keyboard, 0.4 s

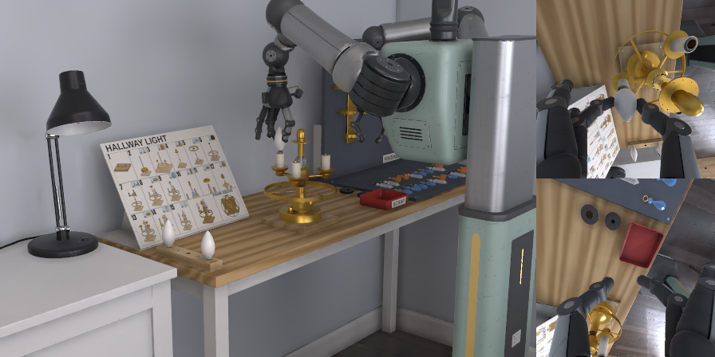R 318 416 2365, 1 100 0, 95 0 -32, 33, tips 0 -26 145, 23 103 129, 0 24 146, -23 100 132. L 33 381 2199, 5 100 -4, 61 -6 -79, 26, tips 0 22 144, 23 -80 145, 0 -22 146, -23 -77 145. Base. Camera 630, 0 23 97, 100 0 0

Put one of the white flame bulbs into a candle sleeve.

L> i2 e39 l2 x15
